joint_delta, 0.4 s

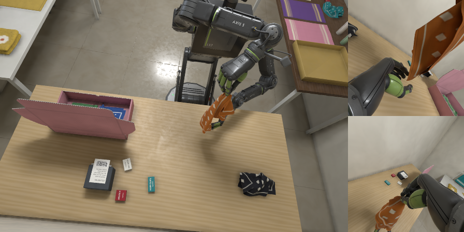R joints 136 -1 -105 63 91 -109 115, 528 -30 496, 27 0 -96, 47 -87 13, 0, tips 16 39 125, 22 50 126, 4 47 126, -13 47 121, -27 49 109. L joints 24 33 -52 109 3 -18 120, 485 -24 137, 17 -97 -17, -99 -17 1, 26, tips 15 -26 124, 21 -67 125, 4 -67 126, -13 -68 122, -28 -69 109. Torso joints 427. Base. Camera 932 -258 1082, -43 6 -90, -8 99 10

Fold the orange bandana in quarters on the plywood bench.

Rt501518493i499490496m501495497r500501500 L510489496505504486497499t500500500i500500500m500500500r500500500l500500500 B500500500
